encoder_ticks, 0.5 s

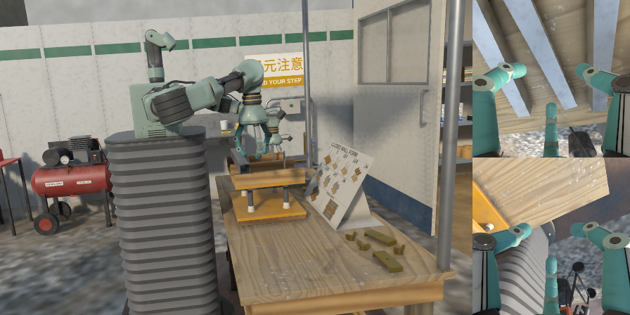R joints 100 82 -84 121 -127 128 -40, 351 -423 313, 1 0 -100, -82 -57 0, 60, tips 0 -38 146, 32 19 147, -33 19 146. L joints 80 46 -99 68 -115 87 -74, 568 384 97, -1 -1 -100, 33 -95 0, 74, tips 0 44 146, 39 -23 147, -39 -22 146. Torso joints 431. Base. Camera 196 -1529 537, 8 97 -21, 99 -10 -7
3181,2981,1093,3425,605,3504,1590,60,0,-38,146,32,19,147,-33,19,146,2959,2576,927,2826,734,3033,1210,74,0,44,146,39,-23,147,-39,-22,146,431,0,0,2048

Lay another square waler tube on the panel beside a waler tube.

3181,2981,1093,3426,605,3505,1590,59,0,-38,147,33,19,147,-33,19,146,2891,2525,939,2664,777,2963,1061,74,0,45,146,38,-22,146,-39,-22,146,431,0,0,2048
